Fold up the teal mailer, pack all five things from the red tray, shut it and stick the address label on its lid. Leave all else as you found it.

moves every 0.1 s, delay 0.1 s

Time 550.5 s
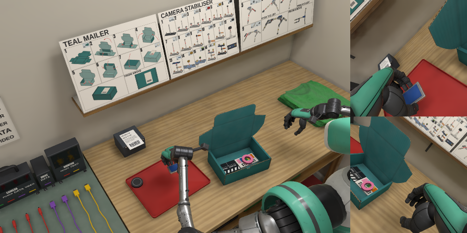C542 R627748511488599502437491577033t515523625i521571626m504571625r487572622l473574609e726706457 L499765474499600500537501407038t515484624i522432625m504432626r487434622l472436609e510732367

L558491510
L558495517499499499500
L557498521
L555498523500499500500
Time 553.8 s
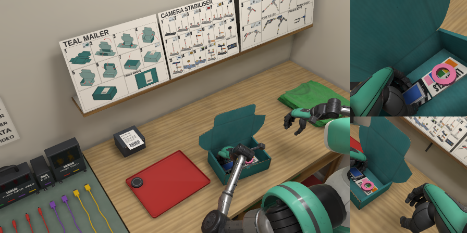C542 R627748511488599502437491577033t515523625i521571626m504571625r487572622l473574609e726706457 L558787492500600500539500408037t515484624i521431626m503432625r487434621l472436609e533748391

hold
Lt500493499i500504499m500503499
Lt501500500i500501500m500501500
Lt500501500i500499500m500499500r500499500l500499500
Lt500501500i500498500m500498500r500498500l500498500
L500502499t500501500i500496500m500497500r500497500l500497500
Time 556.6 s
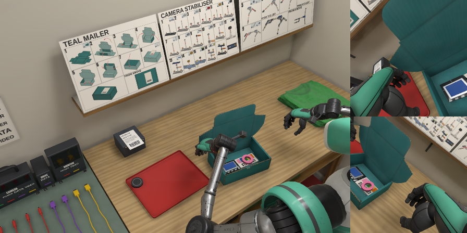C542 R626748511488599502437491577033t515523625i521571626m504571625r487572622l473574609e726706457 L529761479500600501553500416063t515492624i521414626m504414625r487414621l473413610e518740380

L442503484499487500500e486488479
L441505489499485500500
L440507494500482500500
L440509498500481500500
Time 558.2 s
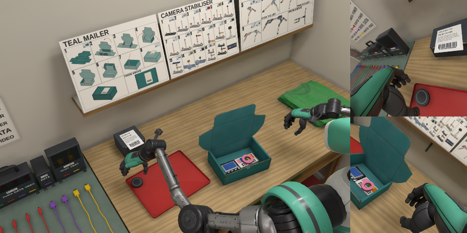C542 R627748511488599502437491577033t515523625i521571626m504571625r487572622l473574609e726706457 L453770471500600500597500477063t515492624i521414626m504414625r487414621l473413610e513730388

L500500501
hold
hold
hold
Lt500501500i500499500m500501500l500498499
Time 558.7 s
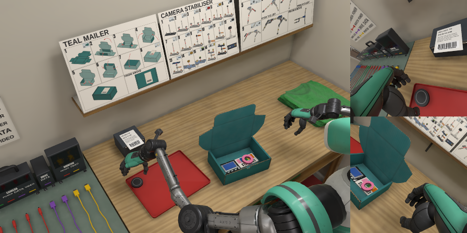C542 R627748511488599502437491577033t515523625i521571626m504571625r487572622l473574609e726706457 L453770471500600500597500476063t515492624i521414626m504414625r487414621l473413610e514730388

Lt501505501i499494501m500513496r500507499l500499500
Lt501512501i497487500m501534479r500523491l502516500
Lt500517499i495486499m502539461r502541469l506541486
Lt500515498i496487497m502528459r503539455l507547461
Li497492498m501511473r502522456l503529454
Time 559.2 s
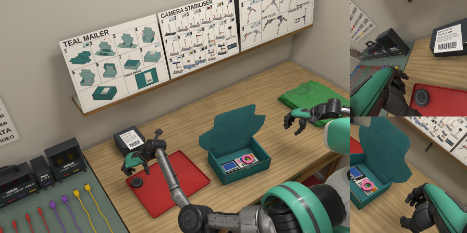C542 R627748511488599502437491577033t515523625i521571626m504571625r487572622l473574609e726706457 L453770471500600500597500476065t515506625i517400626m505451597r488448602l477444605e514730388

Lr501506474l500507464
Lm500501494
Lm500500495r500499497l500499496
Ll501500498
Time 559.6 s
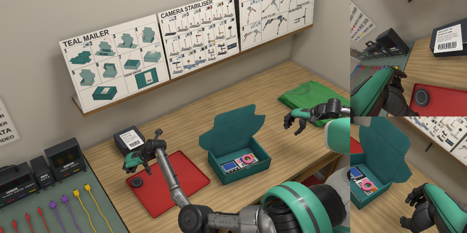C542 R627748511488599502437491577033t515523625i521571626m504571625r487572622l473574609e726706457 L453770471500600500597500476072t515512623i515394624m506457577r490460567l478461561e514730388

hold
hold
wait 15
L500505499t500491502i500510502
L500509499t500485502i500516502
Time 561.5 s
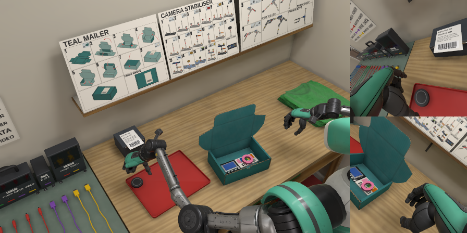C542 R627748511488599502437491577033t515523625i521571626m504571625r487572622l473574609e726706457 L453771471500600500597500476072t515512623i515395624m506457574r490460566l479461560e514730388

L500511499501499500500t500485501i500516501
L499511499t500489500i500511500
L499511499t500493500i500504500
L500510499t500496500i500502500
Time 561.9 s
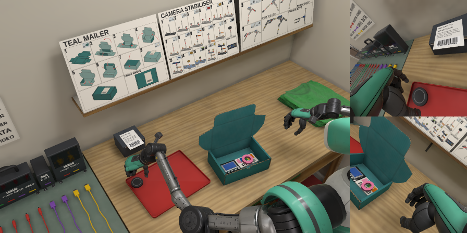C542 R627748511488599502437491577033t515523625i521571626m504571625r487572622l473574609e726706457 L453775471500600501597500477046t515495625i515413625m506457574r490460566l479461560e514731388

L500510499t500497500i500504500r500500499l500500499
L500511500t500500499i500501500r500501500
L500511500500500501500t500499500i500503500
L500511500t499500500i500498500
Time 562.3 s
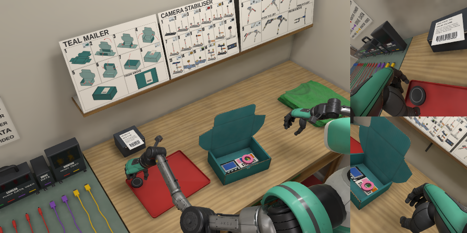C542 R627748511488599502437491577033t515523625i521571626m504571625r487572622l473574609e726706457 L453780471500600501597500477041t516492624i515415626m506457574r490460566l478461559e515732388

L500510500i500499500
L500510500r500499500
L500506500
hold
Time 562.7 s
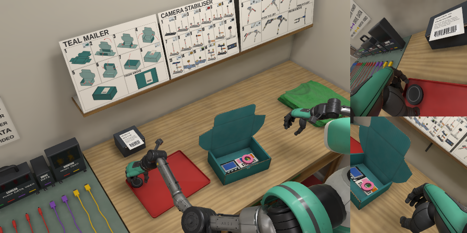C542 R627748511488599502437491577033t515523625i521571626m504571625r487572622l473574609e726706457 L453785471500600500597501477042t515492625i515415626m506457574r490460566l478461559e516733388

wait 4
L500499499
hold
hold
hold
L500504500
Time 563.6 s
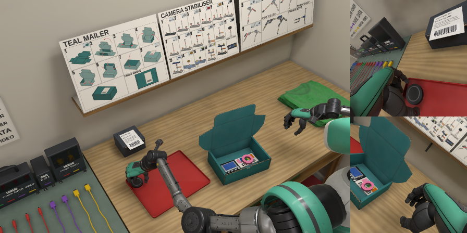C542 R627748511488599502437491577033t515523625i521571626m504571625r487572622l473574609e726706457 L453785470499600501597501477042t515492625i515415626m506457574r490460566l478461559e516734388

L500509500
L500511500
L500510500
L501506500
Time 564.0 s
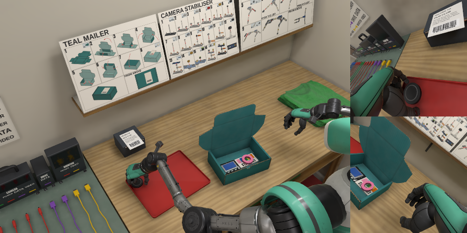C542 R627748511488599502437491577033t515523625i521571626m504571625r487572622l473574609e726706457 L453788471500600501597501477042t515492625i515415626m506457574r490460566l478461559e517734388

hold
Lt501500500
Lt501501500
Lt501499500i500502500
Lt501497500i500505500
hold
Lt501496500i500505500
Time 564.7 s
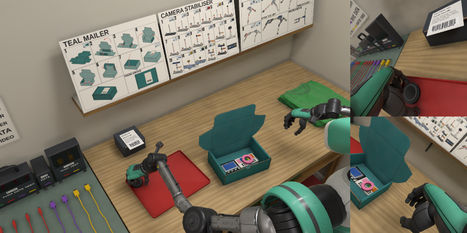C542 R627748511488599502437491577033t515523625i521571626m504571625r487572622l473574609e726706457 L453789471500600501597500477040t515491625i515416626m506457574r490460566l478461559e517734389

Li500505500
Lt500496500i500505500
Lt500496500i500505500
Lt500496500i500505500
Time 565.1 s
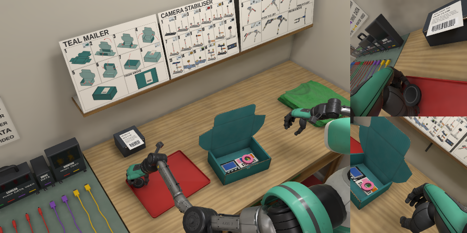C542 R627748511488599502437491577033t515523625i521571626m504571625r487572622l473574609e726706457 L453789471500600501597501477035t515489624i515422626m506457574r490460566l478461559e517734389

Lt500496500i500505500
Lt500497500i500503500
Lt501493500i501507499m500500498r500500498l501500499
Lt501488499i501511498m500500497r500500497l501500497
Li501511498m500500497
L499502499t501486499i501512498m500500497r500500497
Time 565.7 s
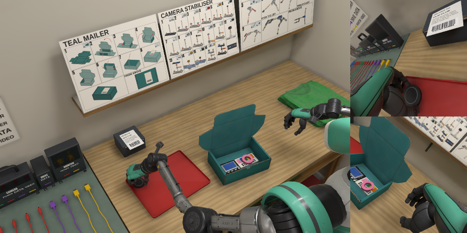C542 R627748511488599502437491577033t515523625i521571626m504571625r487572622l473574609e726706457 L453789471500600501597501477033t515488625i515425625m506457572r490460565l479461558e517734389

Lm500500497r500500497l501499497
Lm500500497
Lm500500497r500500497
L499501499m500500497r500499497l500500498
